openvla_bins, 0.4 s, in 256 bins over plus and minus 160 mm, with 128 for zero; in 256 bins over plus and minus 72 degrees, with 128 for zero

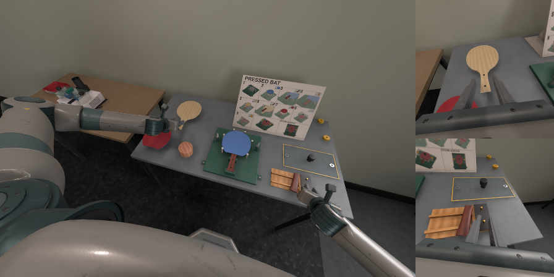R 476 234 704, 40 -7 91, 84 43 -34, 22. L -175 -99 880, 22 -18 96, 96 22 -18, 49. Base. Camera 1565, 0 -61 -79

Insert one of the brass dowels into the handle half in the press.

129 128 130 128 128 128 45 128 128 128 128 128 128 98 128 128 128
